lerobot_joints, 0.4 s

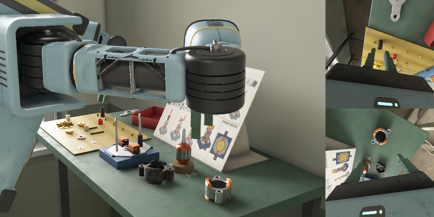R joints 118 69 -84 124 -88 94 -65, 414 -319 161, 0 0 -100, -87 -50 0, 94. L joints 123 42 -113 71 108 -88 26, 545 348 66, -31 0 -95, 0 -100 0, 26. Torso joints 382. Base. Camera -297 -1055 500, 60 75 -28, 78 -63 0
{"right_j1.pos": 117.6, "right_j2.pos": 69.4, "right_j3.pos": -83.9, "right_j4.pos": 124.3, "right_j5.pos": -87.6, "right_j6.pos": 94.3, "right_j7.pos": -64.9, "right_grip.pos": 86, "left_j1.pos": 123.1, "left_j2.pos": 42.2, "left_j3.pos": -112.8, "left_j4.pos": 71.5, "left_j5.pos": 107.6, "left_j6.pos": -88.5, "left_j7.pos": 25.6, "left_grip.pos": 23, "t1.pos": 382.4, "forward.pos": 0.0, "left.pos": 0.0, "turn_left.pos": 0.0}

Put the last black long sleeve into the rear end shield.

{"right_j1.pos": 117.9, "right_j2.pos": 69.3, "right_j3.pos": -83.7, "right_j4.pos": 124.3, "right_j5.pos": -87.4, "right_j6.pos": 94.6, "right_j7.pos": -64.8, "right_grip.pos": 86, "left_j1.pos": 123.0, "left_j2.pos": 42.2, "left_j3.pos": -112.9, "left_j4.pos": 71.6, "left_j5.pos": 107.5, "left_j6.pos": -88.1, "left_j7.pos": 25.7, "left_grip.pos": 23, "t1.pos": 379.9, "forward.pos": 0.0, "left.pos": -0.1, "turn_left.pos": 0.0}
